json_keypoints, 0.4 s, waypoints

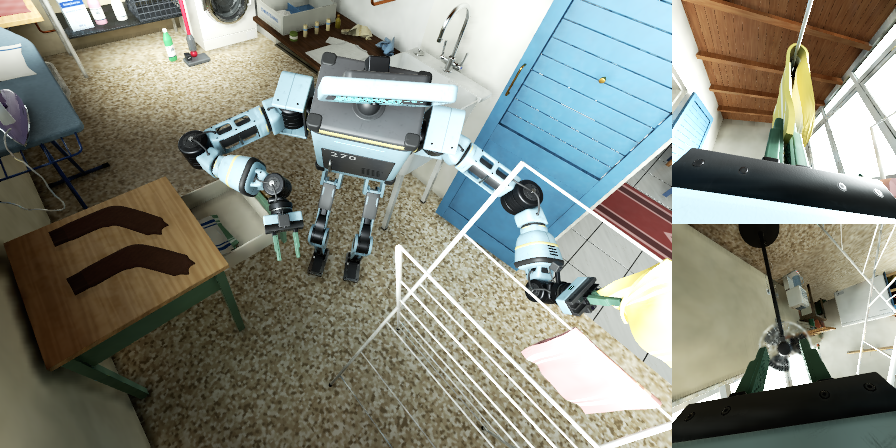R 538 -135 967, 82 38 -43, -42 91 0, 43. L 552 691 1123, 43 29 85, 74 -65 -15, 4. Base. Camera 1006 9 1806, -59 -3 -81, -19 98 10
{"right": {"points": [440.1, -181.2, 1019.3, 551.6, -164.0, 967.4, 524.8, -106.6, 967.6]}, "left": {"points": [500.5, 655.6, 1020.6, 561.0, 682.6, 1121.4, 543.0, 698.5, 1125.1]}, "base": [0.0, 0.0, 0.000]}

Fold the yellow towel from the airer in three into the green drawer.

{"left": {"points": [467.4, 661.9, 1043.1, 528.3, 707.2, 1136.5, 514.3, 721.4, 1136.7]}, "base": [-0.1, -0.1, 0.000]}
